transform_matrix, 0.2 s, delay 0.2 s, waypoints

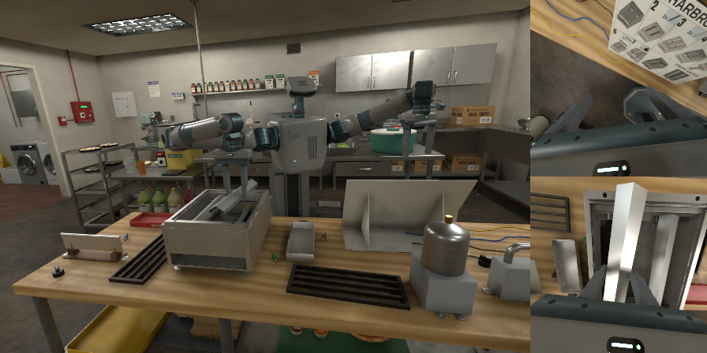R 484 -462 234, 1 -1 -100, -58 -81 0, 54. L 546 318 311, 0 0 -100, 10 -99 0, 128. Base. Camera 1389 -623 553, -92 28 -27, 31 95 -6
right matrix: 0.813 -0.582 0.012 0.484 -0.582 -0.813 -0.010 -0.462 0.016 0.001 -1.000 0.234; gripper: 0.054
left matrix: 0.995 0.102 -0.004 0.546 0.102 -0.995 0.004 0.318 -0.003 -0.004 -1.000 0.311; gripper: 0.128
base: 0.000 0.000 0.000

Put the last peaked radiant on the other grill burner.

right matrix: 0.874 -0.485 0.000 0.467 -0.485 -0.874 -0.002 -0.450 0.001 0.002 -1.000 0.208; gripper: 0.043
left matrix: 0.995 0.102 -0.004 0.547 0.102 -0.995 0.001 0.318 -0.004 -0.001 -1.000 0.310
